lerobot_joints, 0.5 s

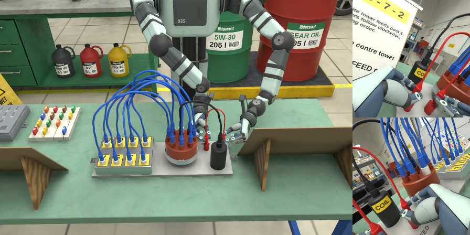R joints 76 -15 47 61 47 73 80, 609 52 65, 83 50 -24, 52 -86 -1, 3, tips 14 28 104, 13 50 105, 6 38 53, -8 37 47. L joints 72 35 45 71 -44 6 -5, 613 122 66, 26 -93 -26, -96 -28 2, 4, tips 14 -27 104, 13 -49 106, 5 -38 52, -9 -36 47. Torso joints 788. Base. Camera 1471 -25 856, -78 -3 -63, -2 100 -2
{"right_j1.pos": 75.9, "right_j2.pos": -14.8, "right_j3.pos": 46.6, "right_j4.pos": 60.7, "right_j5.pos": 47.1, "right_j6.pos": 73.0, "right_j7.pos": 80.3, "right_grip.pos": 4, "right_thumb_x.pos": 14.1, "right_thumb_y.pos": 27.8, "right_thumb_z.pos": 104.0, "right_index_x.pos": 13.1, "right_index_y.pos": 50.1, "right_index_z.pos": 105.5, "right_middle_x.pos": 5.8, "right_middle_y.pos": 37.7, "right_middle_z.pos": 52.7, "right_ring_x.pos": -8.4, "right_ring_y.pos": 36.6, "right_ring_z.pos": 46.8, "left_j1.pos": 72.4, "left_j2.pos": 34.9, "left_j3.pos": 44.5, "left_j4.pos": 70.6, "left_j5.pos": -44.3, "left_j6.pos": 6.4, "left_j7.pos": -5.1, "left_grip.pos": 5, "left_thumb_x.pos": 13.5, "left_thumb_y.pos": -27.0, "left_thumb_z.pos": 104.3, "left_index_x.pos": 13.2, "left_index_y.pos": -49.3, "left_index_z.pos": 105.5, "left_middle_x.pos": 5.3, "left_middle_y.pos": -38.0, "left_middle_z.pos": 52.4, "left_ring_x.pos": -9.1, "left_ring_y.pos": -36.3, "left_ring_z.pos": 47.1, "t1.pos": 788.2, "forward.pos": 0.0, "left.pos": 0.0, "turn_left.pos": 0.0}

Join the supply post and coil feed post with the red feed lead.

{"right_j1.pos": 75.1, "right_j2.pos": -15.0, "right_j3.pos": 46.7, "right_j4.pos": 59.4, "right_j5.pos": 46.1, "right_j6.pos": 72.8, "right_j7.pos": 77.6, "right_grip.pos": 0, "right_thumb_x.pos": 14.1, "right_thumb_y.pos": 45.4, "right_thumb_z.pos": 97.5, "right_index_x.pos": 16.2, "right_index_y.pos": 32.0, "right_index_z.pos": 98.1, "right_middle_x.pos": 5.8, "right_middle_y.pos": 37.7, "right_middle_z.pos": 52.6, "right_ring_x.pos": -8.4, "right_ring_y.pos": 36.7, "right_ring_z.pos": 46.8, "left_j1.pos": 71.3, "left_j2.pos": 34.4, "left_j3.pos": 44.7, "left_j4.pos": 69.3, "left_j5.pos": -44.8, "left_j6.pos": 5.9, "left_j7.pos": -4.8, "left_grip.pos": 0, "left_thumb_x.pos": 15.0, "left_thumb_y.pos": -46.1, "left_thumb_z.pos": 97.1, "left_index_x.pos": 16.7, "left_index_y.pos": -30.5, "left_index_z.pos": 97.5, "left_middle_x.pos": 5.2, "left_middle_y.pos": -38.1, "left_middle_z.pos": 52.4, "left_ring_x.pos": -9.1, "left_ring_y.pos": -36.4, "left_ring_z.pos": 47.1, "t1.pos": 788.1, "forward.pos": -0.1, "left.pos": -0.1, "turn_left.pos": 0.0}
